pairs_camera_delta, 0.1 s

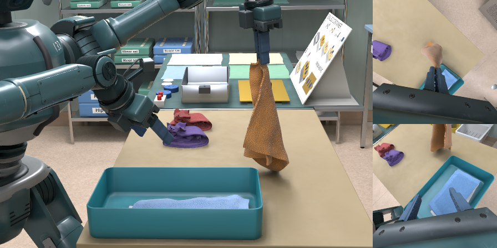R -68 20 1180, 47 55 69, 73 20 -65, 70. L 173 -148 1285, 12 93 35, 37 29 -88, 4. Base. Camera 576, -3 -95 -32

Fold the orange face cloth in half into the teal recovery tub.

R: position x=+0 y=+0 z=+0 rotation rx=+0.0 ry=+0.2 rz=+0.0 grip=+1 | L: position x=-12 y=-13 z=+8 rotation rx=-0.3 ry=+4.0 rz=+2.5 grip=+2 | base forward=+0 left=+0 turn_left=+0.0
